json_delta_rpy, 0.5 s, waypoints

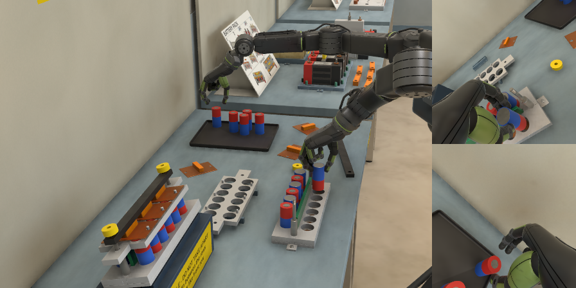R 597 -606 102, 0 -1 -100, 94 -33 0, 43, tips 15 17 125, 24 76 125, 6 76 125, -10 40 66, -21 40 60. L 419 -17 97, 1 0 -100, -89 46 -1, 23, tips 15 -28 124, 24 -66 125, 6 -67 125, -10 -43 56, -22 -42 51. Base. Camera 922 1377 822, -15 -90 -40, -98 18 -4

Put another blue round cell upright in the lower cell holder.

{"right": {"position": {"x": 0.3, "y": 0.9, "z": -28.6}, "rotation": {"roll": 0.5, "pitch": -0.2, "yaw": 0.0}, "grip": 0.27, "thumb": {"thumb_x": 0.0, "thumb_y": 12.0, "thumb_z": 0.0}, "index": {"index_x": 0.0, "index_y": -12.0, "index_z": 0.0}, "middle": {"middle_x": 0.0, "middle_y": -12.0, "middle_z": 0.0}, "ring": {"ring_x": 0.0, "ring_y": 0.1, "ring_z": -0.1}, "little": {"little_x": 0.3, "little_y": 0.0, "little_z": 0.0}}, "left": {"position": {"x": -1.5, "y": -0.2, "z": -8.9}, "rotation": {"roll": -0.6, "pitch": 0.5, "yaw": 0.0}, "grip": 0.09, "thumb": {"thumb_x": 2.6, "thumb_y": -26.9, "thumb_z": -10.0}, "index": {"index_x": -2.1, "index_y": 14.0, "index_z": -4.7}, "middle": {"middle_x": -0.4, "middle_y": 13.2, "middle_z": -5.1}, "ring": {"ring_x": -0.3, "ring_y": 0.5, "ring_z": -0.4}, "little": {"little_x": 0.6, "little_y": 0.5, "little_z": 0.4}}}
